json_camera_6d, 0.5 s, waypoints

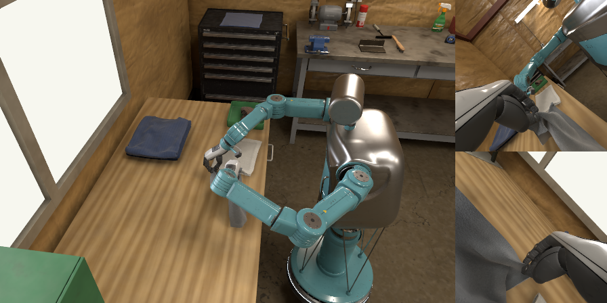R -64 82 1573, -1 77 64, -100 1 -3, 0, tips 17 40 123, 22 56 125, 5 55 125. L 25 103 1287, 4 48 87, -12 87 -48, 0, tips 16 -42 123, 21 -59 126, 3 -53 124. Base. Camera 1979, 1 -77 -64
{"right": {"position": [-0.064, 0.082, 1.573], "rotation": [0.031, 0.640, -0.767, -0.999, 0.015, -0.028], "gripper": 0.000, "thumb": [0.017, 0.040, 0.123], "index": [0.022, 0.056, 0.125], "middle": [0.005, 0.055, 0.125]}, "left": {"position": [0.025, 0.103, 1.287], "rotation": [0.992, 0.086, -0.094, -0.120, 0.870, -0.477], "gripper": 0.000, "thumb": [0.016, -0.042, 0.123], "index": [0.021, -0.059, 0.126], "middle": [0.003, -0.053, 0.124]}, "base": [0.000, 0.000, 0.000]}

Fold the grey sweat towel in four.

{"right": {"position": [-0.043, 0.018, 1.579], "rotation": [-0.043, 0.641, -0.766, -0.999, -0.030, 0.031], "gripper": 0.000, "thumb": [0.021, 0.076, 0.103], "index": [0.019, 0.030, 0.112], "middle": [0.005, 0.042, 0.119]}, "left": {"position": [0.023, 0.105, 1.287], "rotation": [0.992, 0.083, -0.095, -0.120, 0.847, -0.518], "gripper": 0.000, "thumb": [0.020, -0.075, 0.104], "index": [0.019, -0.031, 0.112], "middle": [0.005, -0.043, 0.118]}, "base": [0.000, 0.000, 0.000]}
